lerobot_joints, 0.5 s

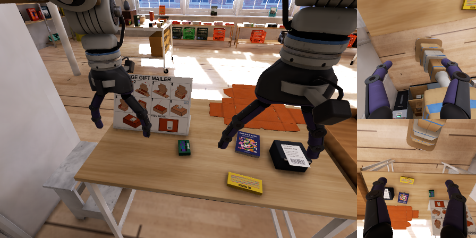R joints 145 -9 -114 75 -74 60 69, 347 -35 413, -1 0 -100, -21 98 0, 126, tips 0 -74 146, 0 74 147. L joints 142 33 -119 106 -82 44 -110, 347 273 365, -4 -3 -100, 9 -100 2, 110, tips 0 64 146, 0 -63 147. Torso joints 589. Base. Head 21 37. Camera 98 33 632, 74 28 -61, 36 -93 0
{"right_j1.pos": 145.0, "right_j2.pos": -9.0, "right_j3.pos": -113.6, "right_j4.pos": 75.5, "right_j5.pos": -73.7, "right_j6.pos": 60.4, "right_j7.pos": 69.5, "right_grip.pos": 100, "right_thumb_x.pos": 0.0, "right_thumb_y.pos": -74.4, "right_thumb_z.pos": 146.1, "right_index_x.pos": 0.0, "right_index_y.pos": 73.6, "right_index_z.pos": 146.7, "left_j1.pos": 142.2, "left_j2.pos": 33.3, "left_j3.pos": -118.5, "left_j4.pos": 106.0, "left_j5.pos": -81.7, "left_j6.pos": 43.6, "left_j7.pos": -110.0, "left_grip.pos": 87, "left_thumb_x.pos": 0.0, "left_thumb_y.pos": 63.7, "left_thumb_z.pos": 146.4, "left_index_x.pos": 0.0, "left_index_y.pos": -63.1, "left_index_z.pos": 147.1, "t1.pos": 589.0, "forward.pos": 0.0, "left.pos": 0.0, "turn_left.pos": 0.0, "pan.pos": 20.8, "tilt.pos": 37.1}

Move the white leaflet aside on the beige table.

{"right_j1.pos": 146.5, "right_j2.pos": -1.9, "right_j3.pos": -118.4, "right_j4.pos": 88.3, "right_j5.pos": -58.9, "right_j6.pos": 56.6, "right_j7.pos": 34.7, "right_grip.pos": 100, "right_thumb_x.pos": 0.0, "right_thumb_y.pos": -74.4, "right_thumb_z.pos": 146.1, "right_index_x.pos": 0.0, "right_index_y.pos": 73.6, "right_index_z.pos": 146.8, "left_j1.pos": 140.2, "left_j2.pos": 31.7, "left_j3.pos": -131.4, "left_j4.pos": 91.2, "left_j5.pos": -75.0, "left_j6.pos": 50.3, "left_j7.pos": -102.7, "left_grip.pos": 64, "left_thumb_x.pos": 0.0, "left_thumb_y.pos": 51.4, "left_thumb_z.pos": 146.1, "left_index_x.pos": 0.0, "left_index_y.pos": -42.5, "left_index_z.pos": 146.7, "t1.pos": 589.0, "forward.pos": 0.0, "left.pos": 0.0, "turn_left.pos": 0.0, "pan.pos": 20.8, "tilt.pos": 37.1}
